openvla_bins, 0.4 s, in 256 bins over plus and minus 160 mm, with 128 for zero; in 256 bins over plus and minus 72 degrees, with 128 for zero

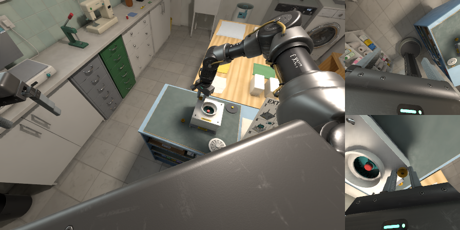R 187 -113 810, 0 53 85, -65 -64 40, 32. L -386 6 338, 0 53 85, 94 -29 18, 110. Base. Head -20 58. Camera 743, 0 -53 -85

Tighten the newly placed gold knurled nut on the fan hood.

128 128 128 128 142 151 6 128 128 128 128 128 128 255 128 128 128 128 128
